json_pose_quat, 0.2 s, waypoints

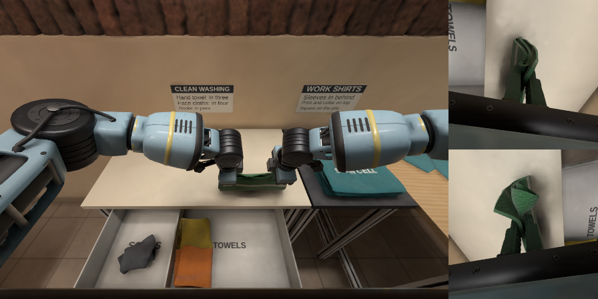R 505 -177 930, 30 0 -95, -95 0 -30, 9. L 503 -12 928, 30 -1 -95, 95 -1 30, 9. Base. Head 0 44. Camera 138 0 1411, 72 0 -69, 0 -100 0
{"right": {"position": [0.505, -0.177, 0.930], "rotation": [0.108, -0.697, 0.700, -0.108], "gripper": 0.009}, "left": {"position": [0.503, -0.012, 0.928], "rotation": [0.110, 0.702, 0.696, 0.103], "gripper": 0.009}, "base": [0.000, 0.000, 0.000], "head": [-0.001, 0.766]}

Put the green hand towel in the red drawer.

{"right": {"position": [0.461, -0.168, 0.930], "rotation": [0.112, -0.696, 0.700, -0.115], "gripper": 0.005}, "left": {"position": [0.458, -0.001, 0.929], "rotation": [0.116, 0.699, 0.697, 0.110], "gripper": 0.005}}
